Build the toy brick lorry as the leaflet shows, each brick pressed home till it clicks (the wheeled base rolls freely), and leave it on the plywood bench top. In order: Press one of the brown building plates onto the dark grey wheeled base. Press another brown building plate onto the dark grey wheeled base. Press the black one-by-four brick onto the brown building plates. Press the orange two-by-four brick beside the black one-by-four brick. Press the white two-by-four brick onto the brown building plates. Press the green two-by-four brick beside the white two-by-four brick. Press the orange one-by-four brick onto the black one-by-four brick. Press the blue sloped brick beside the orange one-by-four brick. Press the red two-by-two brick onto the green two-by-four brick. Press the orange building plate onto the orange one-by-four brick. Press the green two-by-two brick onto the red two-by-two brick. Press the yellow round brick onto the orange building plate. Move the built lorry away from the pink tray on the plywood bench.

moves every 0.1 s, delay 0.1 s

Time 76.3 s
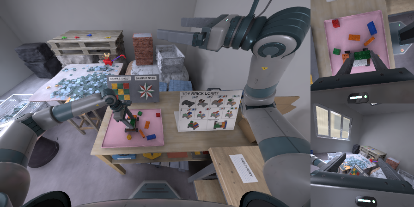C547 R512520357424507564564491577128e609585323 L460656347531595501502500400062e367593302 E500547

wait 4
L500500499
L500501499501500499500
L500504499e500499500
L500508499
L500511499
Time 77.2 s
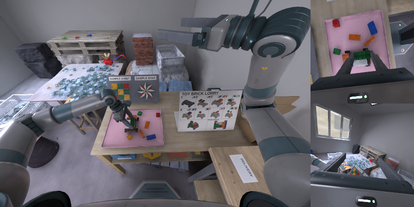C547 R512520357424507564564491577128e609585323 L460656348531595501503501400062e366593301 E500547

L500513498
L501510499
L501506499
L501503499
L500503499
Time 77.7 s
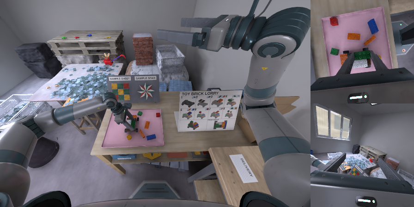C547 R512520357424507564564491577128e609585323 L460661347532595502503501400062e367594301 E500547

L499502499
hold
L498502499
L497502499
hold
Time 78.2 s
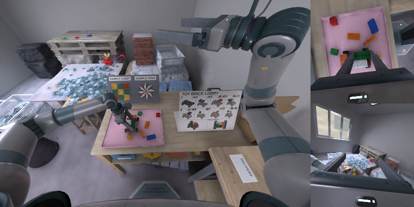C547 R512520357424507564564491577128e609585323 L460662348532595501503501400062e366595301 E500547

L499503499
L500505499
L501508499
L501511499499500501500
L501512498
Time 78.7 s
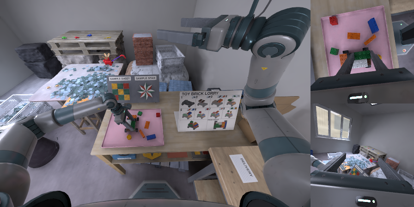C547 R512520357424507564564491577128e609585323 L459663348532595502503501400062e366595301 E500547

hold
hold
L500506498
L500502498
L500501498501500500500
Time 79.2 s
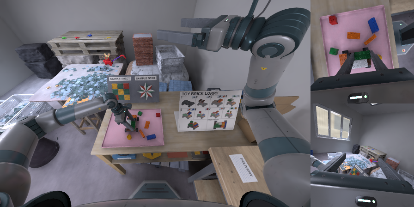C547 R512520357424507564564491577128e609585324 L459663348532595501503500400062e367595301 E500547

hold
hold
hold
hold
hold
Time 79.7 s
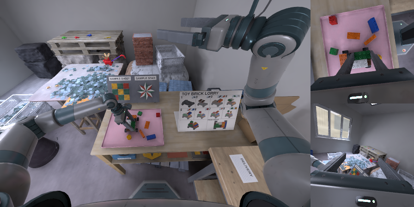C547 R512520357424507564563491577128e609585323 L459663348532595501503500400062e367595300 E500547

hold
hold
hold
hold
hold
hold
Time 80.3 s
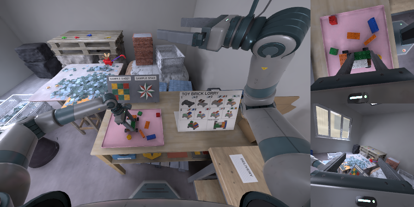C547 R512520357424507564564491577128e609585323 L459663348532595501503500400062e367595300 E500547

hold
L500499499
hold
hold
hold
L500499499500500500510
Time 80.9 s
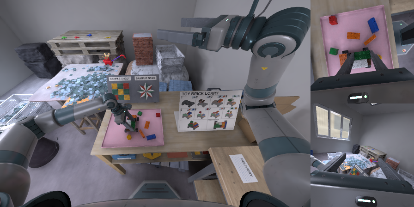C547 R512520357424507564564491577128e609585323 L459663347532595501503500400062e367595300 E500547

L500499499500500500505
hold
L501495499
L501491499
L502487498500498501500
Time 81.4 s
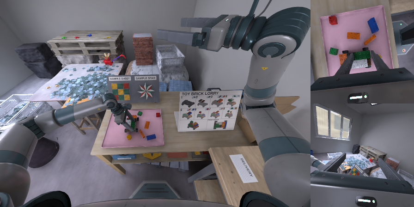C547 R512520357424507564564491577128e609585323 L459663347532595501503500400067e367595300 E500547

L503486497499494502500
L505486496498487503500
L506488495496480504500
L508491494495471506500
L509493493495465507496
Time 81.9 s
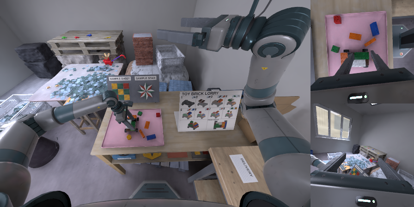C547 R512520357424507564564491577128e609585323 L461657347528596503517498401067e368594302 E500547

L510495492496460507500
L509496492497458506486
L510498492498457505500
L510499492500456505488
L510500492501456505500
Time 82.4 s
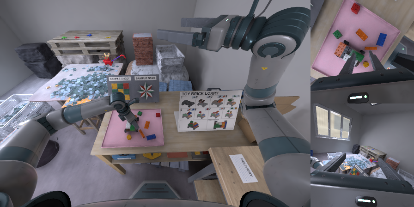C547 R512520357424507564564491577128e609585323 L465655344515598510571497429052e376599307 E500547

L510501492502456504492e530518510
L510502492503456503500e527508514
L509502492505456502500e524495519
L509502493507457502500e523487523
L509504492507458501500e524484524
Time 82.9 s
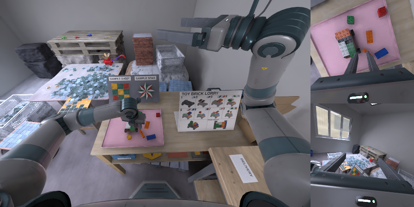C547 R512520357424507564564491577128e609585323 L469656340499598518600503491032e388604313 E500547

L508506493507462500500e523486521
L507508493507467500500e522488518
L506509494506475500500e518490515
L505511495505483500500e514491512
L504514496502491499500e509491509
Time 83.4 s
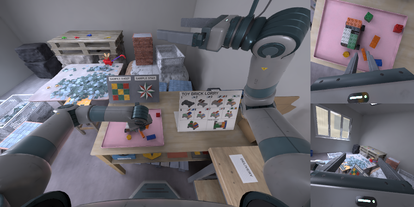C547 R512520357424507564564492577128e609585323 L473659338485596525589502546032e398598322 E500547

L502516497501496499500e504495504
L501514498
L500509499
L500505499
hold
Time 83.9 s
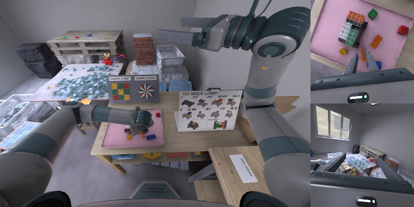C547 R512520357424507564564492577128e609585323 L474666337484595526585500553032e401597324 E500547

hold
L499500499
hold
hold
hold
L500499499
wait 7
L499500499
hold
hold
hold
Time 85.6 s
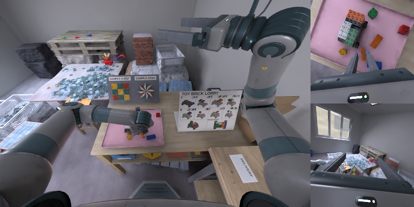C547 R512520357424507564564491577128e609585323 L474667337484595526585500553032e400597323 E500547

L500501499
L500503499
L500508499
L500512500
L500513500
L500511499
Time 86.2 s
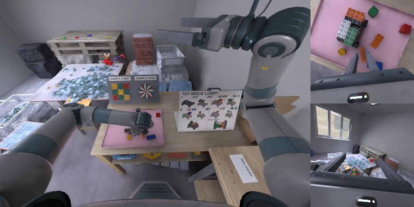C547 R512520357424507564564491577128e609585323 L474669337484595526585500553032e400599323 E500547

L500507499
L500504499
hold
hold
hold
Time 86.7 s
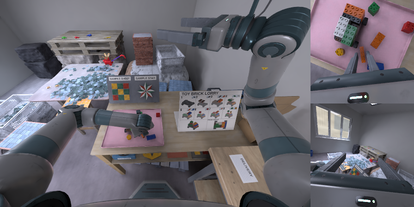C547 R512520357424507564564491577128e609585323 L474673337484595526585500553032e401601322 E500547

L499499499500500500468
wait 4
L500499499
hold
hold
L500494499
L500487499
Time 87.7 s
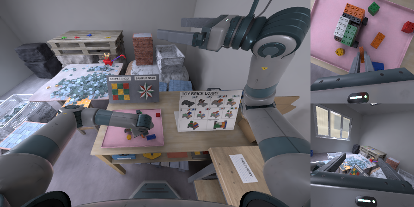C547 R512520357424507564564491577128e609585323 L474673337484595526585500553014e401600322 E500547

L500474499
L499465500e500472514
L495461504500495500500e500463517
L490463510500489501500e498462516
L484469516499478501500e497464513
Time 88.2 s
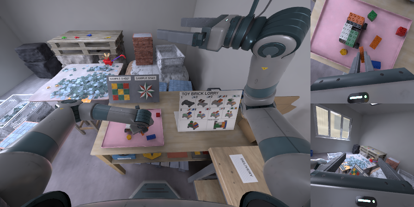C547 R512520357424507564564491577128e609585323 L474662338484595526584499554014e400592326 E500547

L479474522500468500500e496473508
L476480525500461500500e495483504
L474484526500459500500
L474488527500458500500
L474491527501459500500e495485502
